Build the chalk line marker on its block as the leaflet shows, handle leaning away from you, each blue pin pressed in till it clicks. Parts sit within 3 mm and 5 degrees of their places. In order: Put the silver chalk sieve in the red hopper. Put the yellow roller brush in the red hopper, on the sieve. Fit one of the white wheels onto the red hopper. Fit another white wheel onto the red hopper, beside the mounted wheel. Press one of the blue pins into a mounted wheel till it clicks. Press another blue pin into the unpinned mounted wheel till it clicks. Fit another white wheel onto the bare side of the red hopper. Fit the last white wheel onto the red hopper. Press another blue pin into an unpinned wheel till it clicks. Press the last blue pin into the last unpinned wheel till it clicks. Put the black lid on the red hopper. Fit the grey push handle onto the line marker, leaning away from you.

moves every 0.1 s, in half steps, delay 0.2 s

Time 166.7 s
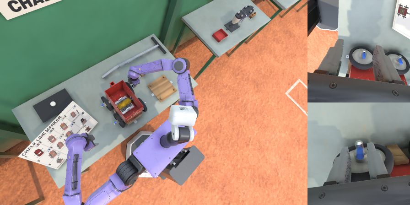C569 R508800389500600500563500422031e577697378 L451766273520597515437500578052e450731183

R572508600500462500500
R580522611500456500500
R585528614502454498500
R587528614502454498500
R585526614502454500500
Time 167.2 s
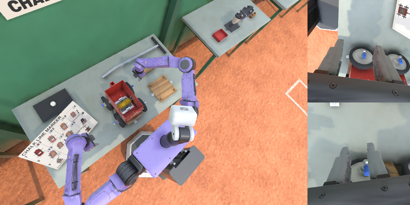C569 R519797404499600500577500436031e587698380 L451766273520597516437500578052e450731183

R587526614500454500500
R585526616500454500500
R585528616502454500500
R585528614502454500500
R580526609502456500500
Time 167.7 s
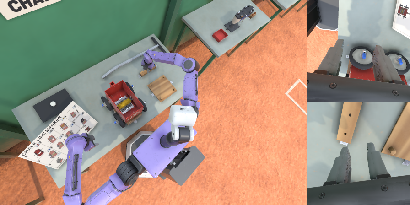C569 R536803427500600499593500464031e595707384 L451766273520597516437500578052e450731183

R574524600502460500500
R558518581502468500500
R543512557502476500500
R522506532
R511502514
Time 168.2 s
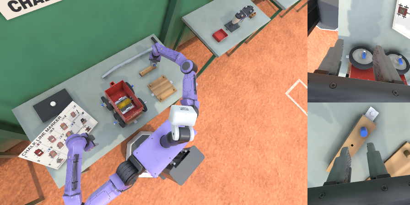C569 R550807446500600499599500489031e596717386 L451766273520597516437500578052e450731183

R503500506500498500500
R500500502
hold
hold
R498512500
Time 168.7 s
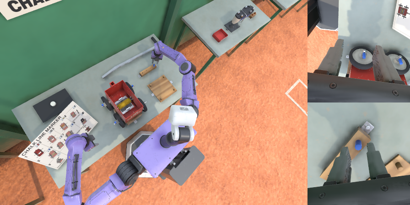C569 R555809452500600500600500498031e595719387 L451766273520597516437500578052e450731183

R498526500
R498548502
R498560502
R498556502
R500542502
